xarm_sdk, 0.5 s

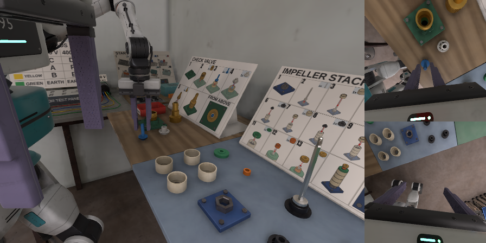R 358 -227 227, 0 0 -100, 0 -100 0, 128. L 359 215 53, 0 0 -100, 100 1 0, 32. Base. Camera 471 -412 330, 4 92 -38, 100 -4 2
right.set_servo_cartesian([357.7, -227.0, 226.6, -179.8, 0.0, -0.1])
right.set_gripper_position(850)
left.set_servo_cartesian([359.0, 215.5, 52.8, -179.8, -0.2, 90.6])
left.set_gripper_position(210)
base.move(0.0, 0.0, 0.0)

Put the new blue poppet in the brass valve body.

right.set_servo_cartesian([357.6, -227.0, 226.7, -179.8, 0.0, -0.1])
left.set_servo_cartesian([359.0, 215.4, 46.5, -179.9, -0.2, 90.7])
left.set_gripper_position(0)
